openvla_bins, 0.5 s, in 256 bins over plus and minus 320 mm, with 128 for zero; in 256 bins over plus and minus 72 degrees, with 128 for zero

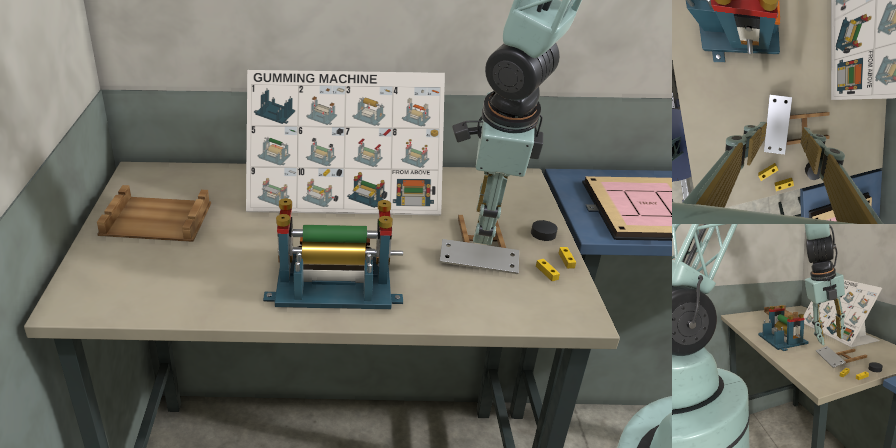R 279 -12 1301, -1 68 73, 21 -72 66, 69. Base. Camera 1627, 1 -84 -55

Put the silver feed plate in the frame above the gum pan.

130 136 133 128 126 127 100 128 128 128
